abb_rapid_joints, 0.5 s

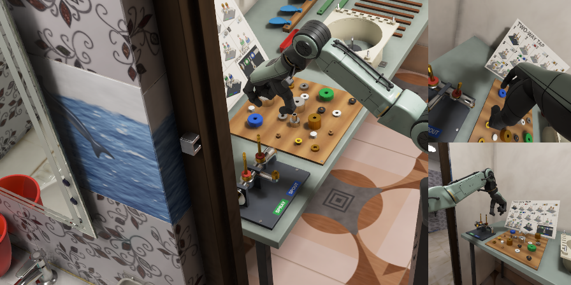R joints -65 7 114 -1 -87 1, 282 466 152, -3 -5 -100, 45 89 -6, 33, tips 21 20 134, 21 92 136, 8 53 90, -13 48 80. Torso joints 789. Camera -1084 283 1347, 71 18 -68, 15 -98 -10
MoveAbsJ [-64.6,6.8,114.1,-0.6,-87.4,1.3], vmax, fine, tool0;
g_MoveTo 33.1;
Set_thumb [20.8,20.1,133.8];
Set_index [20.9,92.2,136.2];
Set_middle [8.1,52.5,89.6];
Set_ring [-13.2,48.2,79.7];
Set_torso [788.7];

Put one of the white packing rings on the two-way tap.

MoveAbsJ [-49.9,10.4,102.1,5.2,-82.2,-9.3], vmax, fine, tool0;
g_MoveTo 19.6;
Set_thumb [21.6,29.9,129.0];
Set_index [22.2,83.9,130.6];
Set_middle [8.2,52.4,90.1];
Set_ring [-13.2,48.2,79.8];
